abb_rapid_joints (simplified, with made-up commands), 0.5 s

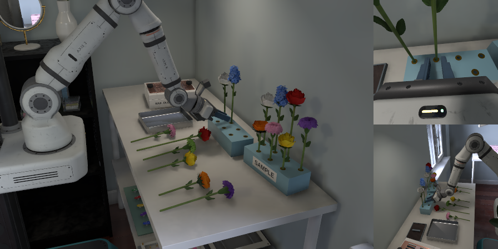R joints -3 39 122 0 -41 1, 692 29 94, 86 4 -50, 4 -100 -1, 23. Torso joints 466. Camera 207 -1132 660, 25 87 -43, 96 -28 -1
MoveAbsJ [-2.6,39.1,121.7,-0.2,-40.8,0.5], v10, fine, tool0;
g_MoveTo 23.4;
Set_torso [465.8];

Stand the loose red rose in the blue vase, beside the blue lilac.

MoveAbsJ [-3.1,27.5,126.9,1.1,-15.6,-0.5], v150, fine, tool0;
